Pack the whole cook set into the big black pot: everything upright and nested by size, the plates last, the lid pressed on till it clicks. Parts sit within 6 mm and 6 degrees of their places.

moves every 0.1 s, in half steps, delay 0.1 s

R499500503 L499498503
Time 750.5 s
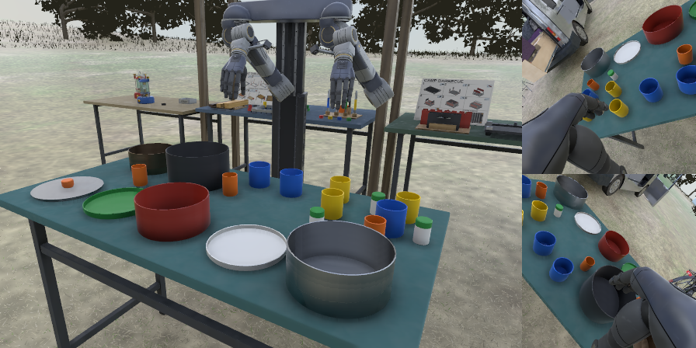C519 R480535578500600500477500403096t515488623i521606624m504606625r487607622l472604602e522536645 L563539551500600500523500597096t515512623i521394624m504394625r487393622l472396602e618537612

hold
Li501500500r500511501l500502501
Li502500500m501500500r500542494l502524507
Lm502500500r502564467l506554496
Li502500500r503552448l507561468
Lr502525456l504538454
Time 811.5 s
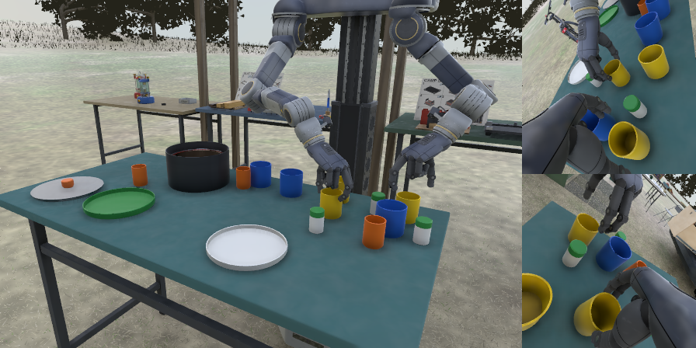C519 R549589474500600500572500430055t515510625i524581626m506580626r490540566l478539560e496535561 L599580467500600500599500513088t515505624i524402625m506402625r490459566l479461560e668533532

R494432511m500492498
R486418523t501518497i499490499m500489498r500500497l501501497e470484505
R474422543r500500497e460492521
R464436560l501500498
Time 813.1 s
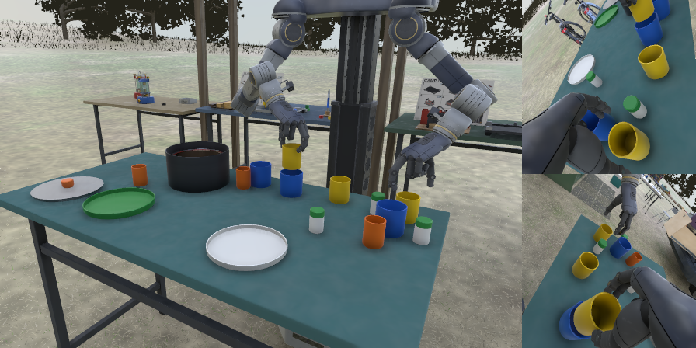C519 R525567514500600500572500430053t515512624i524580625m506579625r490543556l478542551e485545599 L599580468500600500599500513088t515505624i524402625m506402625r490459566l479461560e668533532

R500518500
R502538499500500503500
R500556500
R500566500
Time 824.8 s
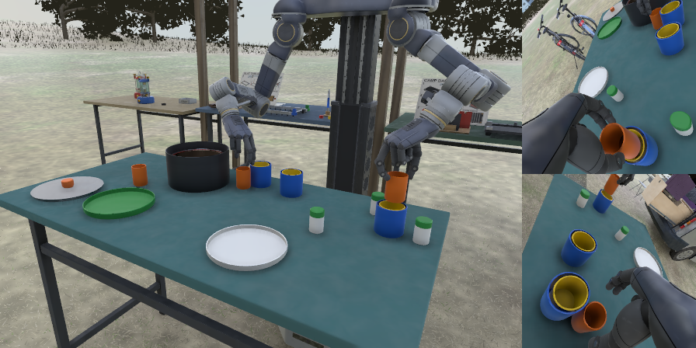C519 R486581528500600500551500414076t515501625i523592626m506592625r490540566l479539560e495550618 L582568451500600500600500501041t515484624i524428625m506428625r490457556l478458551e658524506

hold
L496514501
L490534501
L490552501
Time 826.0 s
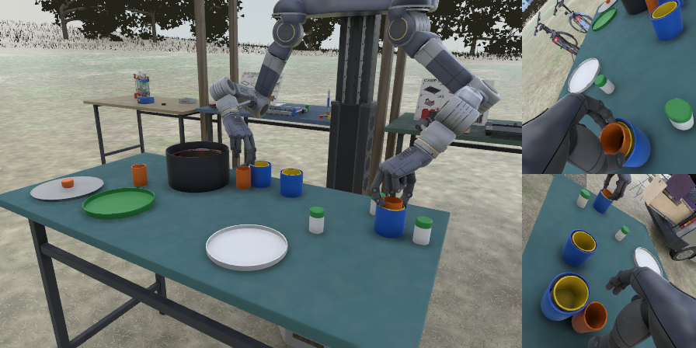C519 R486581529500600500551500414076t515501625i523592626m506592625r490540566l479539560e496550619 L581585450500600500600500501041t515484624i524428625m506428625r490457556l478458551e654530508

hold
hold
R500516503t500506500i500493500m500492500 Lt501491499i499505499m500504499
R498534504t500510500i500490500m500488500 L501498502500502500500t500499500i500501500m500501500
R498540504t500510500i500490500m500488500 Lt500502500i500498500m500499500
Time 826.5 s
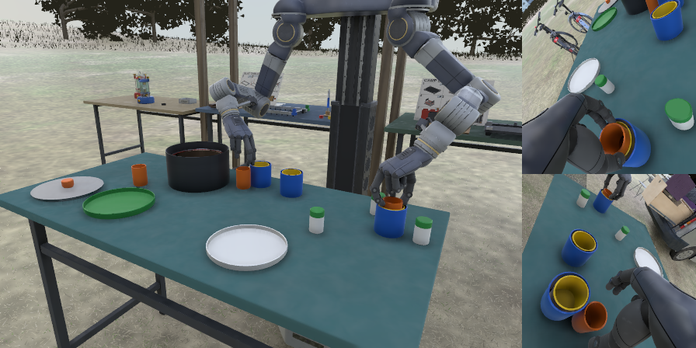C519 R486582529500600500552500414074t515502625i523591626m506591625r490540566l479539560e496550619 L581585450500600500600500501041t515484624i524428625m506428625r490457556l478458551e654530508

R500538503t500509500i500490500m500488500e507502502 L501498502500500500500t500502500i500497500m500497500
R500524503t500509500i500489500m500488500 L500498503500498500500t500503500i500496500m500496500
Rt500509500i500488500m500495500 L500496503t500507500i500491500m500490500r500501502l500501501
Rt500505500i500494500m500498500 L500482503t500507500i500489500m500489500r500502505l501502505
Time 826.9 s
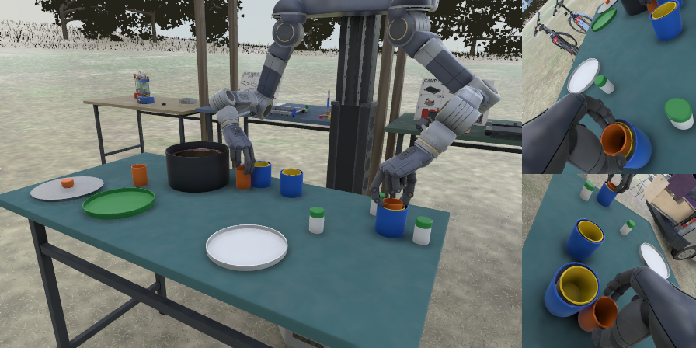C519 R486590529500600500551500414047t515514625i523577626m506575626r490540566l479539560e499551619 L581585450500600500600500501047t515487624i524425625m506425625r490457556l478458551e654530508

R501496502t500501499i500498499m500497499 L501468504t500505500r500501504l500501504
R501476502t501508498i500496498m500493498r500501498l500501498 L501474520r500502506l501502504
R500452503t501515497i499493498m500491497r500500497l500500497 L503488540500498500500r500501505l500501504
R500426503t501518497i499493498l501500497 L502496564500492500500l501501504e528516547
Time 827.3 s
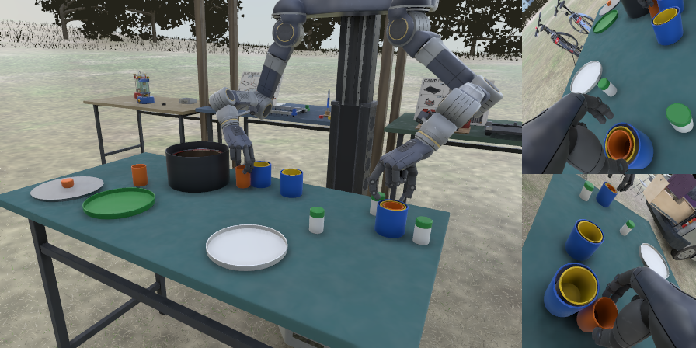C519 R486588529500600500551500414043t515514624i524573625m506573625r490540566l479539560e498551619 L581580452500600500600500501064t515493625i524414625m506414625r490458561l478460555e656529508

R501410502t501519497i499491499m499490498r500500497l501500497 L504498581500488500500t500499500
R504412502r500500497 L505502588500488500500r500500502
R510426499r500500497l500500498 L505506583500488500500l500500501
R531454490m500490497r500500497l500500498 L502510564500490500500
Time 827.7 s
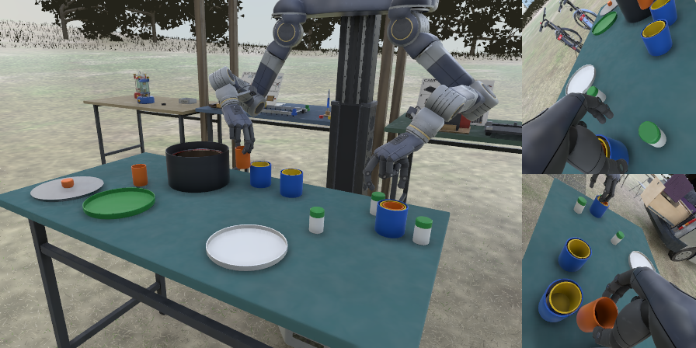C519 R486570529499600500551500414041t515516624i523572625m506572626r490540562l479539556e490547618 L582580468500600500600500509064t515493625i524414625m506414625r490459565l479461559e661535522

R554480480 L501514541502494499500
R576494472r500501497l500501498e502504477 L501510520502496499500
R590498467
R598500466
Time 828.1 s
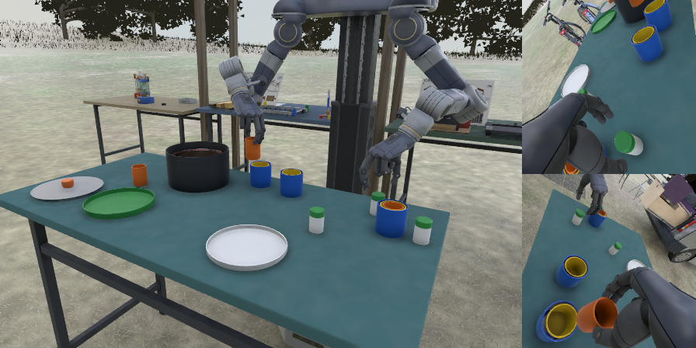C519 R497564525500600500551500414041t515515624i524572626m506572626r491540559l479540554e488546614 L582582477500600500599500515064t515493625i524414625m506414625r490459566l478461559e662538532

R598500466499500498500r499501499l500501498 L501500502
R587500470
R573502474
R548514482r500501499l500501499
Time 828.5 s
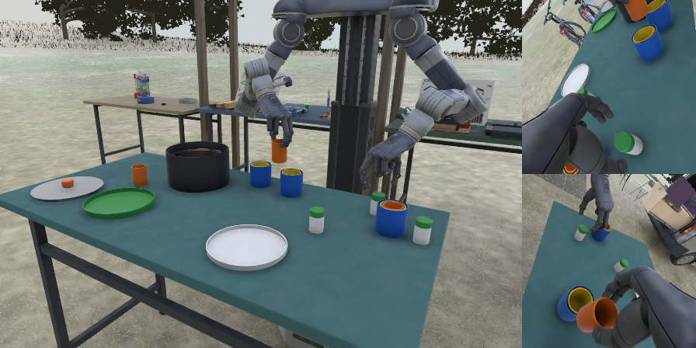C519 R517564517500600500551500414041t515515624i524572626m506572626r490541557l478541551e490548605 L582582477500600500599500515064t515493625i524414625m506414625r490459566l478461559e662538532

R525524492
R510518499e505502503
hold
hold
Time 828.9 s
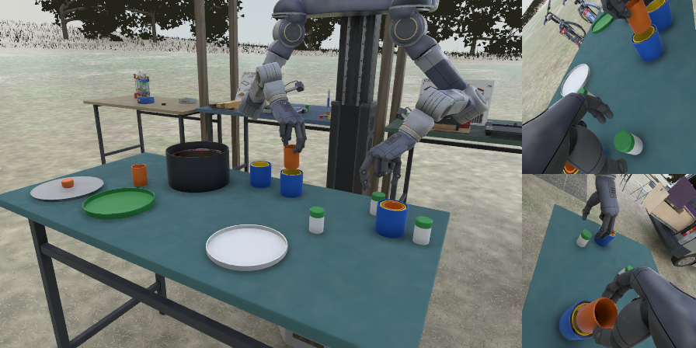C519 R525568514500600500552500414041t515515624i524572626m506572626r490542556l478542551e491549603 L582582477500600500599500515064t515493625i524414625m506414625r490459566l478461559e662538532

hold
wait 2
R500500503
R497500503
hold
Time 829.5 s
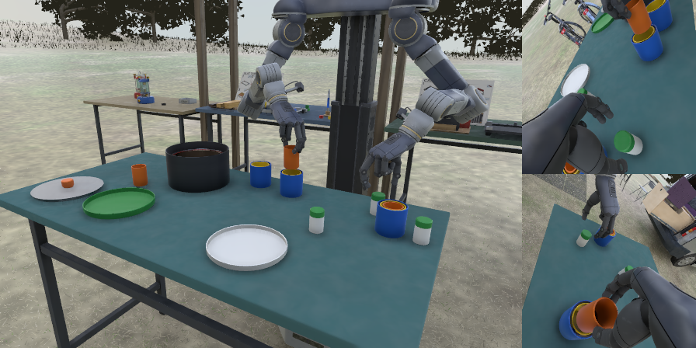C519 R525568514500600500551500414041t515515624i524572626m506572626r490542556l478542551e491549603 L582582477500600500599500515064t515493625i524414625m506414625r490459566l478461559e662538532

hold
L498500501
hold
R504508502500500503500 L500498503
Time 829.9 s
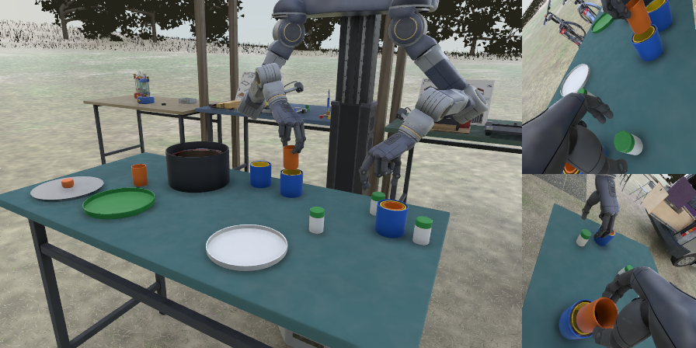C519 R524568514500600500551500414041t515515624i524572626m506572626r490542556l478542551e491549603 L582583477500600500599500515064t515493625i524414625m506414625r490459566l478461559e662538532

R509524498498500504500
R509542498495500504500
R504558499497500503500
R501560502
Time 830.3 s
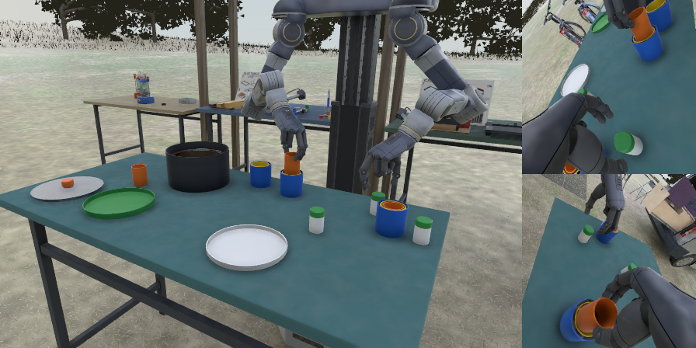C519 R525575513498600498551500414041t515515624i524572626m506572626r490542556l478542551e495550605 L582582477500600500599500515064t515493625i524414625m506414625r490459566l478461559e662538532

R500550503
R500532503
R500512503
hold
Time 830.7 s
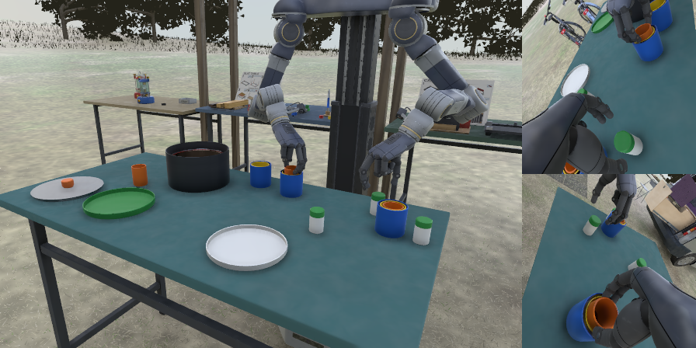C519 R526585513498600498551500414041t515515624i524572626m506572626r490542556l478542551e501553609 L582582477500600500599500515064t515493625i524414625m506414625r490459566l478461559e662538532

hold
R500500503500502500500t500509499i500496499m500495498 L503516503t500492500i500509500m500508500
Rt500499500i500499500m500499500 L503534503t500489500i500512500m500512500e498504507
Rt500498500i500502500m500501500 L503540503t500489500i500512500m500512500
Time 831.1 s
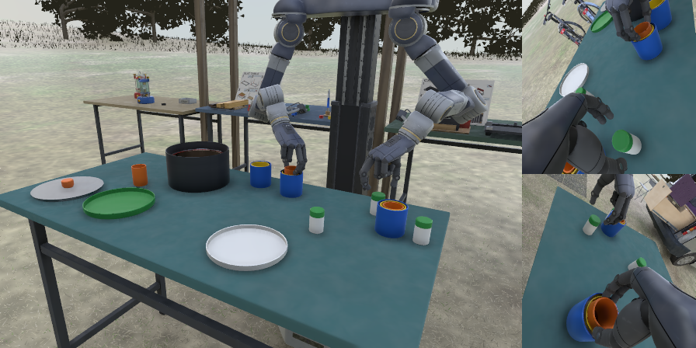C519 R525585513498600498551500414042t515515624i524572626m506572625r490542556l478542551e501553609 L582585477500600500599500515056t515489625i524419625m506418625r490459566l478461559e662539533

Rt500497500i500503500m500503500 L500538503t500490500i500512500m500512500
R498500501500498500500t500497500i500505500m500504500 L500522503t500490500i500512500m500512500
R498496501t500493500i500512500m500511500r500499502l500499501 L500506503t500490500i500505500m500505500
R498474501t500486500i500522499m500521499r500497503l501498505 Lt500500499
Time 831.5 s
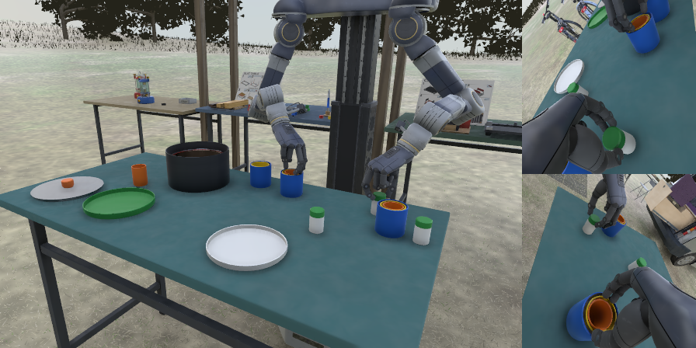C519 R525585513497600498551500414049t515511624i524575625m506575626r490542556l478542551e501553609 L582592478500600500599500515031t515478625i524433626m506432626r490459566l478461559e661540534

R495450504500502500500t500489500i500520499m500517499r500499506l500499504 L501496502t501494498i499503499m500502498r500500499
R470438508500506500500t500495500i500509500m500509500r500499504l501498504 L500476503500502500500t502488497i499507498m500507497r500500497l501499498
R439440512500512500500i500500501r500500503l500499504e464484502 L494450505t502483496i499509498m500508497
R414456516500516500500i500497500r500500502l501499504e468486515 L481428514500502500500r500500497l501499497
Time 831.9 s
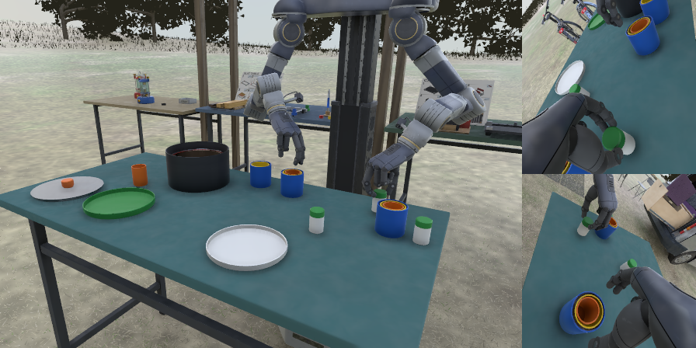C519 R521574514497600499549500413079t515500624i524595625m506593625r490540562l478539555e497551607 L582588477500600500599500514029t515477624i524433625m506432625r490459564l479461558e662539534

R398472519500518500500i500498500m500499500r500500502e477488522 L464416526500504500500t501483496i499509498m500508498r500500497
R392484522499518498500r500500502e481490524 L442426540500506500500l500500498
R392490522502518499500r500500502l500500501e483490523 L425444548500506500500r500500497l500500498
R391496520502518499500r500500502e482488518 L416464556500506500500l500500498
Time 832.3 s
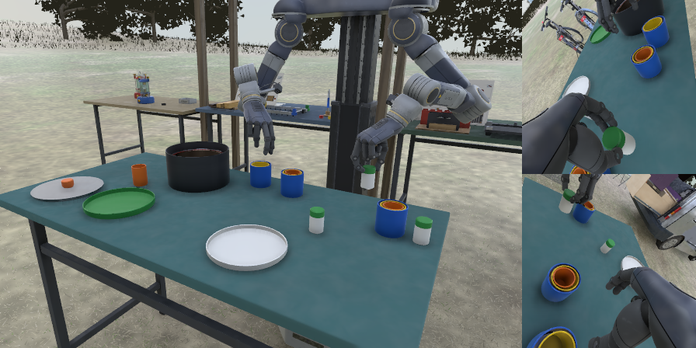C519 R499569518498600499536499407077t515501624i524592625m506593625r490540564l479539559e492549611 L572572484500600500599500511029t515477624i524434626m506433625r490459561l479460556e662537527

R391498520500518500500e480486517 L413478559
R392500522500518500500e476486515 L411488559500504500500r500499497l500499498
R394498520500518500500e474482512 L409494560498506501500
R392498519500518500500 L410498561498506501500
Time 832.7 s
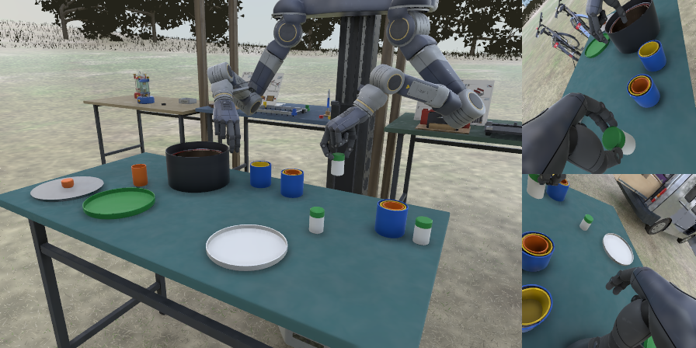C519 R475568522499600499523500403077t515501624i524592625m506592625r490540566l479539559e487546615 L553568496501600500600499507029t515477624i524434626m506433625r490459558l479460553e651539518

R392500519500518500500 L412500560500506500500t502483496m500508497r500499498l500499498
R394500520500518500500 L412502557
R394498520500518500500 L415504557500504503500
R395498519500518500500e463470497 L433508547500504503500
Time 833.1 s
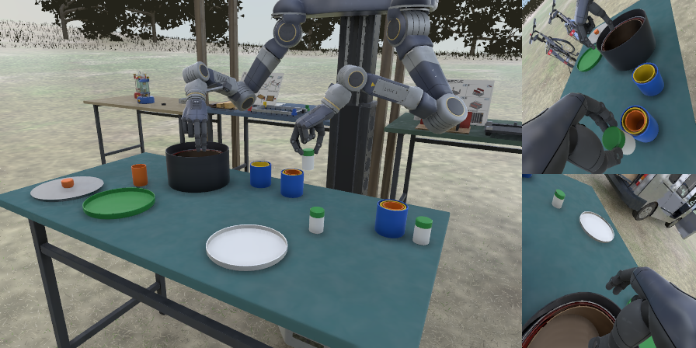C519 R451568526499600500510500400077t515501624i524592625m506592625r490540566l479539559e481541616 L533568508501600500600499504029t515477624i525434626m506433625r490458556l478458551e634542510

R395498519501520502500e462468496 L455508533500504503500
R394498520501520502500e464468492 L477504517
R395500519500518500500e464466486
R397506518498518501500e465464480 L503500500
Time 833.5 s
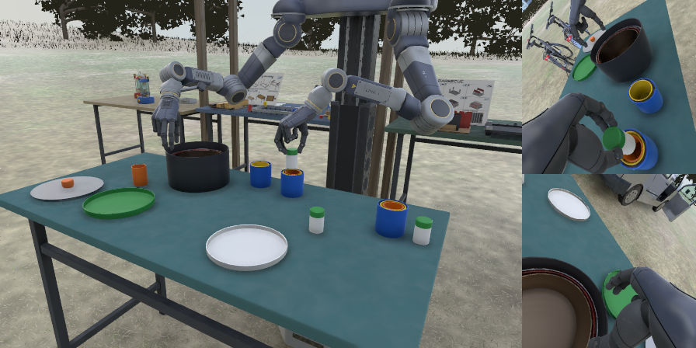C519 R426568530500600500495500400077t515501624i524592625m506592625r490540566l479539559e473535615 L524570515500600500600500501029t515477624i525434626m507433625r490458556l478458551e624543507

R398512519498518501500 L504500502500500500500
R402526518500518500500
R411538516501518502500
R439546512501514502500
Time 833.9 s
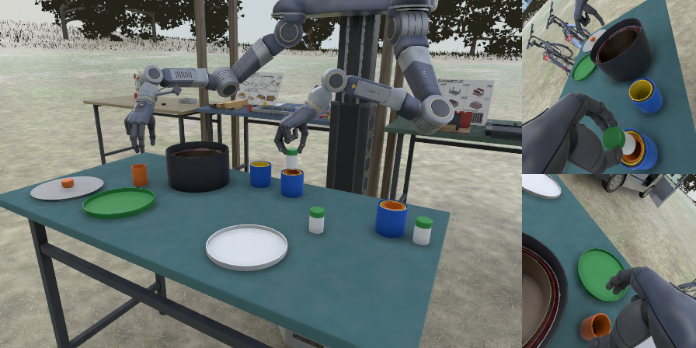C519 R404573534501600500482500402077t515501624i524592625m506592625r490540566l479539559e466527610 L524570515500600500600500501029t515477624i525434626m507433625r490458556l478458551e624542508

R470544508501510502500
R493528504500506503500
hold
hold
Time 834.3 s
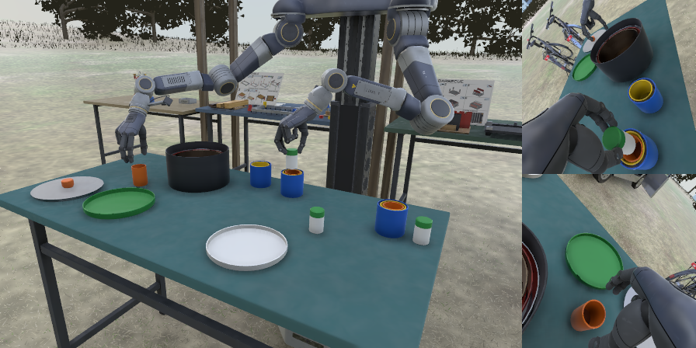C519 R397581535500600500475500403077t515501624i524592625m506592625r490540566l479539559e464525604 L524570514500600500600500501029t515477624i525434626m507433625r490458556l478458551e624542508

hold
hold
R503498500
R504496499 L503498497
hold
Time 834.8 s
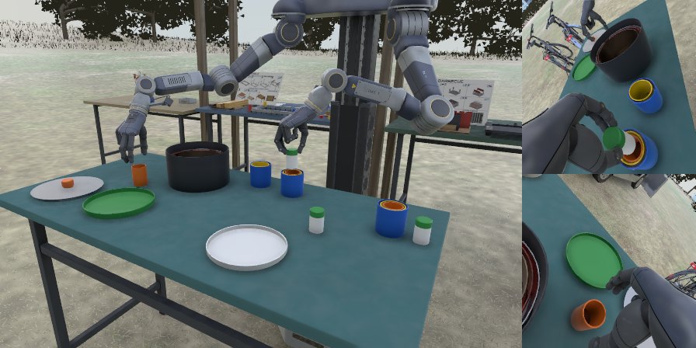C519 R397581535500600500475500403077t515501624i524592625m506592625r490540566l479539559e465525605 L524570515500600500600500501029t515477624i525434626m507433625r490458556l478458551e624542508

R504496499 L504500499
hold
hold
hold
L507514499501500502500
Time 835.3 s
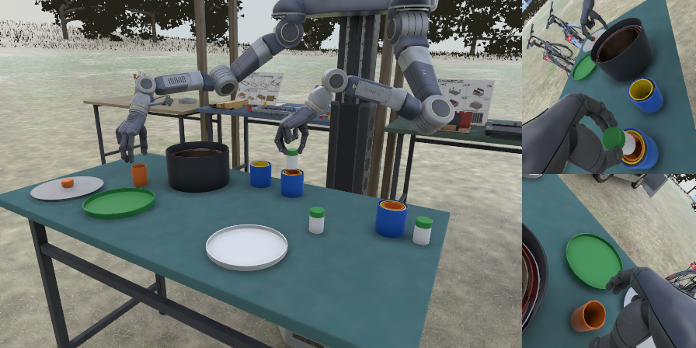C519 R398580535500600500475500403077t515501624i524592625m506592625r490540566l479539559e465525605 L525570514500600500600500501029t515477624i525434626m507433625r490458556l478458551e625542508

L510532499503500503500
L508546501503500503500e520512523
L504554499e514510519
L500550497e506508513
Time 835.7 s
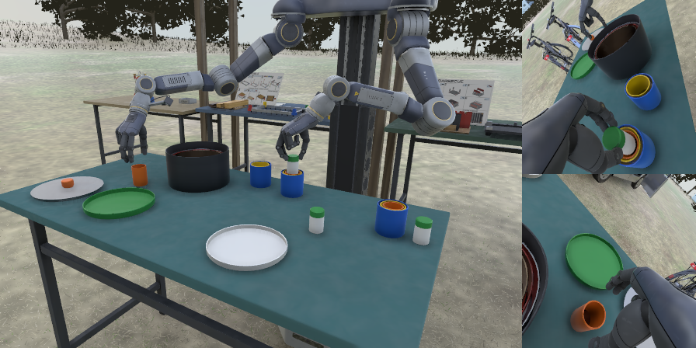C519 R398580535500600500475500403077t515501624i524592625m506592625r490540566l479539559e465525605 L525576514499600501600501501029t515477624i525434626m507433625r490458556l478458551e628545511

L496536495
L497518497
hold
L505500503
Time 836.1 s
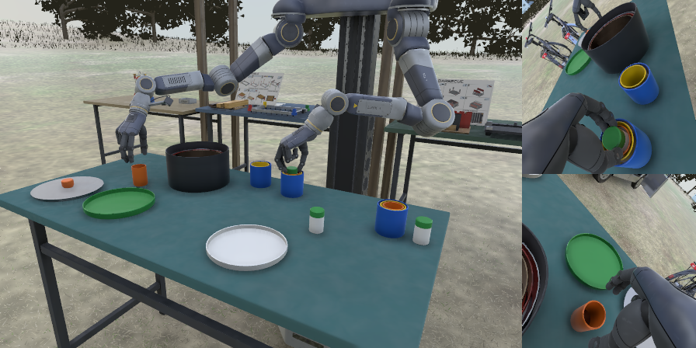C519 R397581535500600500475500403077t515501624i524592625m506592625r490540566l479539559e465525605 L524585513499600501600501501029t515477624i525434625m507433625r490458556l478458551e628546513

L507500505
L507500505t503483496i498509497r499499500
hold
hold
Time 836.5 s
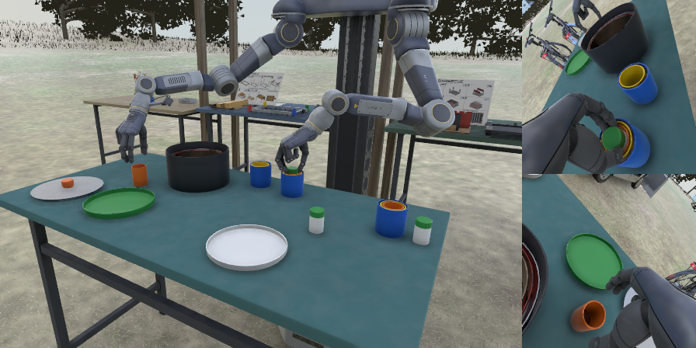C519 R398580535500600500475500403077t515501624i524592625m506592625r490540566l479539559e465525605 L525585514498600501600502501029t515477624i524434625m507433625r490458556l478458551e629546514

hold
R504508502500514500500t500505500i500495500m500495500
R506516500500528500500
R507520502500534500500i500495500m500495500
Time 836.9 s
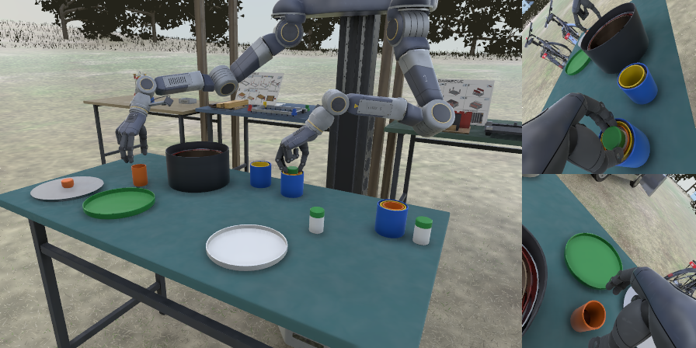C519 R398581535500600500472500404075t515502624i524591625m506591625r490540566l479539559e465526605 L525585514499600501600501501029t516477624i524434625m506433625r490457556l478458551e629546514

R504520502500532500500t500501500i500499500m500499500
R503528500500520500500t500505500i500497500m500497500e507510502
R503532500t500503500i500498500m500498500e502504496
R504522502t500505500i500497500m500497500e502502493
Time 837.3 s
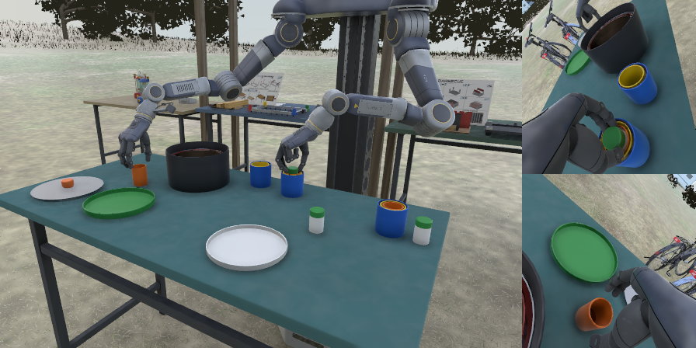C519 R398587535500600500452500412066t515506624i524587625m506587625r490540566l479539559e468531607 L525585514498600501600501501029t516477624i524434625m506433625r490457556l478458551e629546514

R503506500t499500500i500499500m500499500
R503498500t500499500i500501500
Rt500499500i500501500m500501500
Rt500504500i500496500m500496500 Lt501487497i499507498m499506498
R503498500500502500500t500512500i500488500m500488500 L503498500500502500500t500496499i500502499m500502499
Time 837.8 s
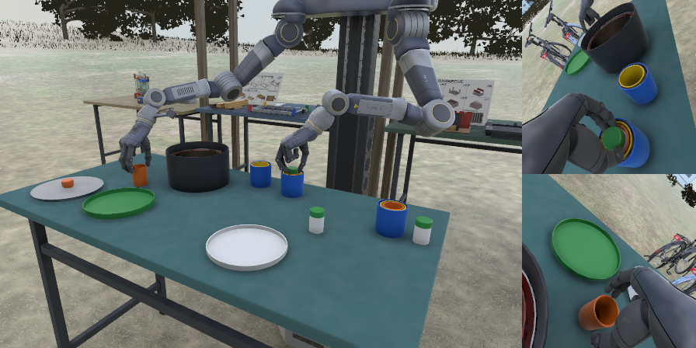C519 R398590535500600500452500413062t515508624i524585625m506585625r490540566l479539559e469531607 L525585514499600501600501501029t516477624i524434625m506433625r490457556l478458551e629546514

Ri500488500m500488500 Lt500501500i500499500m500499500
Rt500511500i500489500m500489500 Lt500502500i500498500m501498500
R503496500500498500500t500499500i500499500m500499500 L503500500500498500500t500503500i500497500m500497500
Rt501506499i500498500m500498499 Lt500504500i500496500m500496500
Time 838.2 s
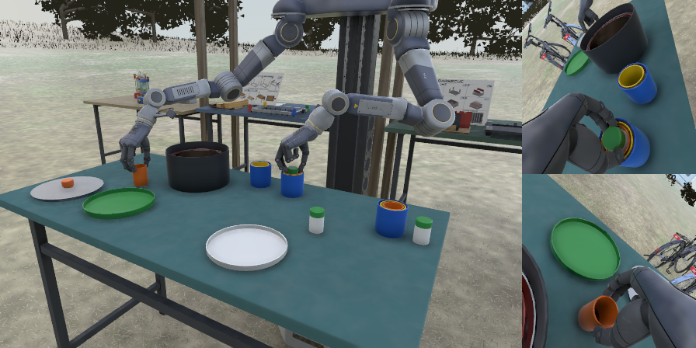C519 R398590535500600500451501413043t515517625i524575626m506575626r490540566l479539559e469531607 L525585514499600501600501500032t516479624i524432625m506432625r490457556l478458551e629546514

R504494502t501513498i499495499m500495498r500500497l501500497 L504496502t500513500i500486500m500487500r500502503l500502504
R504476502t502518496i499492498m500492497 L504480502t500518500i499483500m500482500r501503504l500501503
R504450502r500500497 L503468497t499514500i499487500m500487500r500502506l501502506
R506422500498494501500t501518496i499490498m500490497r500500497l501500497 L506474479t499504500
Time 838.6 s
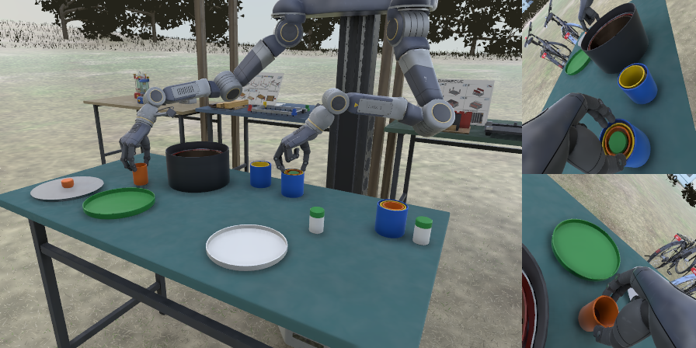C519 R398588535501600500452501412042t515518624i524574626m506574625r490540563l479539557e469531607 L525583514499600501600501501055t516490624i524420625m507420625r490459559l478460554e629546513

R510406502500490500500r500500497 L509488455500502500500t500498500r500500503l500500503
R518398500500488500500t501518497m500490498e482474518 L515496429500504500500t500497500r500500502l500500502
R531398500500488500500r500500497l500500498e484476522 L518498413500506500500r500500502
R551410501500488500500e493486522 L518498405498506501500r500500502
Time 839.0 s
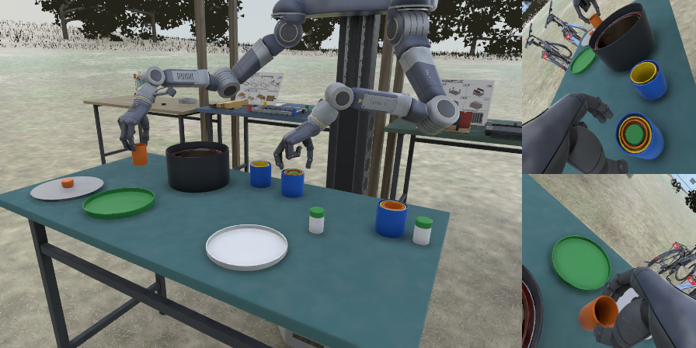C519 R400569535500600500457500410041t515518624i524574625m506574625r490540560l480539555e466527611 L527580505499600501600501500065t515493624i523414625m506414625r490460563l478460558e630542509

R569426501500488500500e502498524 L518498405498506501500r500500502l501500501
R588454501500488500500r500501498l500501499 L518498405500506500500
R601478500500488497500 L518500405500506500500
R606494501500488497500 L518500405499506498500
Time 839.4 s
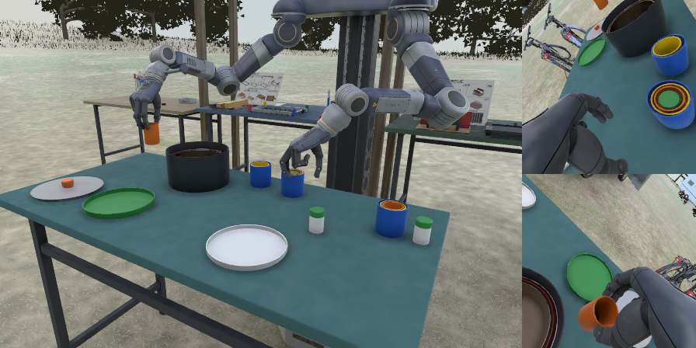C519 R414554535499600500465500406041t515518624i524574625m506573626r491540558l479539553e467527617 L530580483499600501600501495064t515493624i523414625m506414625r490460566l479461559e631536501

R606498501500488500500r499501499l500501499 L518500405497504500500
R606500501500488500500e534532518 L518502408497504500500
R609500501500488497500e531528515 L518506413499506498500
R608498502500488497500r500502499l500501499e533528508 L514510433
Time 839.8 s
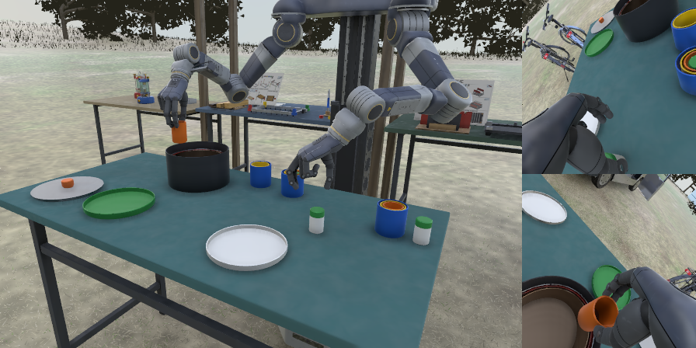C519 R437553535499600500474500403041t515518624i524574625m506573626r490541557l479541552e475535622 L534580462500600500600500491064t515493624i523414625m506414625r490460566l479461559e627530495

R606498501502488499500e535528504 L509512455498502501500
R606500501500488500500e535526501 L506508479498502501500
R606500501500488500500
R606502501502486499500 L501498502
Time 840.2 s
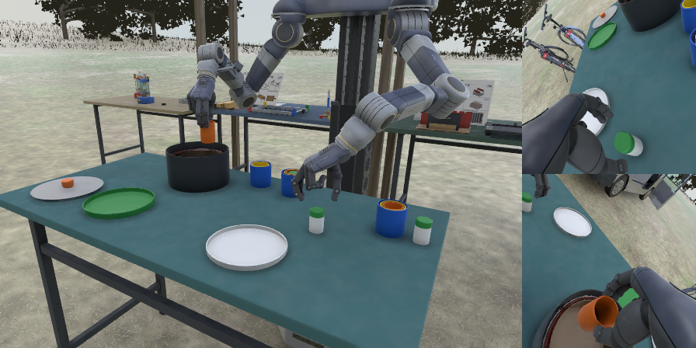C519 R460553535500600500483500402041t515518624i524574625m506573626r490543556l478542551e484542624 L536582451500600500599500488064t515493624i523414625m506414625r490460566l479461559e623527492

R605506502500486497500
R605512502499488498500
R602520502500488500500e557528499
R590534504502488499500e565524505
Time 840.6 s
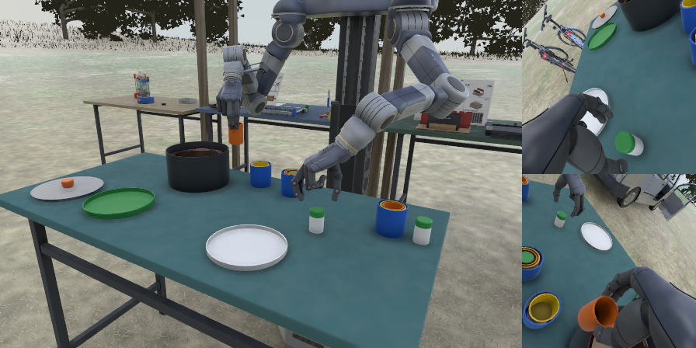C519 R486555535500600500493500400041t515518624i524574625m506573626r490543556l478542551e498550623 L536582451500600500599500488064t515493624i523414625m506414625r490460566l479461559e623527491

R576546503502490499500e568520515
R552550500500492500500e533502529
R530548501500492500500e490484540
R511534504e481484530
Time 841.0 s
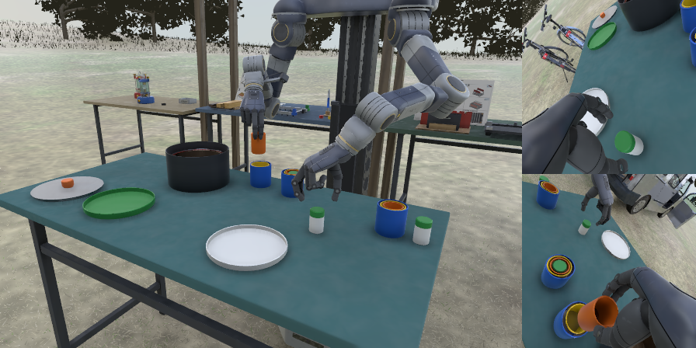C519 R499563535500600500499500400041t515518624i524574625m506573626r490543556l478542551e506552626 L536582451500600500599500488064t515493624i523414625m506414625r490460566l479461559e623527491

hold
hold
hold
hold
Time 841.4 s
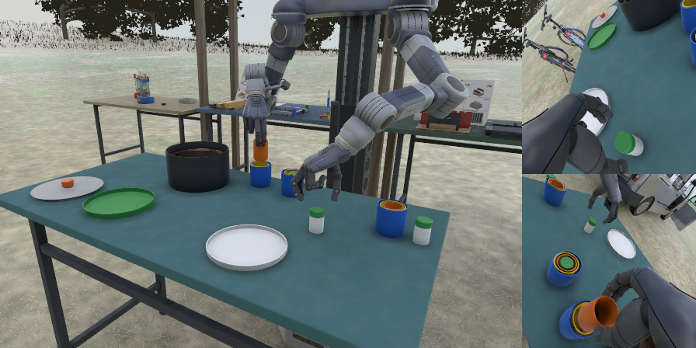C519 R500568535500600500501500400041t515518624i524574625m506573626r490543556l478542551e504550630 L536582451500600500599500488064t515493624i523414625m506414625r490460566l479461559e623527492

hold
R501500504
L500498503
R501500504
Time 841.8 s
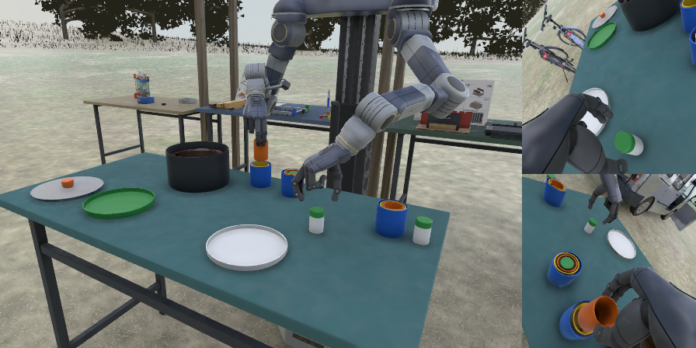C519 R500568535500600500501500400041t515518624i524574625m506573626r490543556l478542551e504549631 L536582451500600500599500488064t515493624i523414625m506414625r490460566l479461559e623527492

hold
hold
R500516497e485492507
R498536494e469482516
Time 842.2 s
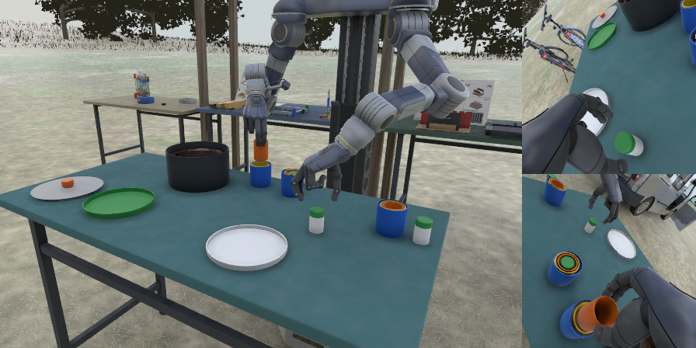C519 R500568536500600500501500400041t515518624i524574625m506573626r490543556l478542551e504549631 L536582451500600500599500488064t515493624i523414625m506414625r490460566l479461559e623527492

R497554497e458472525
R500564500e455468528
R504556505e459470522
R508540506e468476515
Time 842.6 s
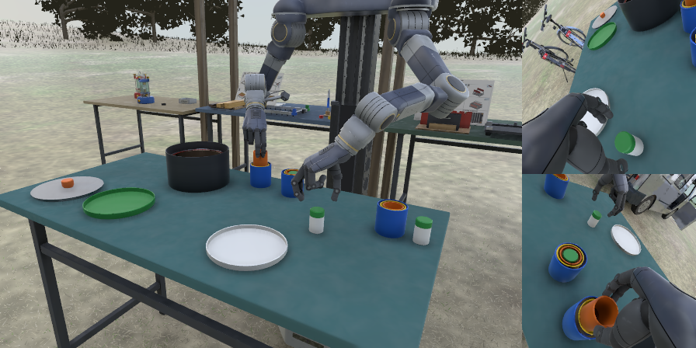C519 R500579534500600501502501400041t515518624i524574625m506573626r490543556l478542551e496544636 L536582451500600500599500488064t515493624i523414625m506414625r490460566l479461559e623527492

R508520506e482486507
R503506503
R497500500e490496498
R496498498e485494495
